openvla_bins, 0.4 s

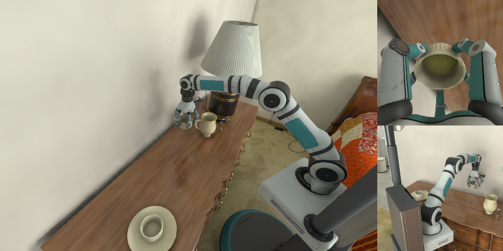R -21 -25 1019, -8 78 62, -26 59 -77, 79, tips 0 -48 146, 45 -15 146, 28 38 146, -28 38 146, -46 -15 146. Camera 803, 7 -79 -62

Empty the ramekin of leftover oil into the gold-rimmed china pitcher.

184 95 145 148 128 167 104 128 128 128 128 128 128 128 128 128 128 128 128 128 128 128
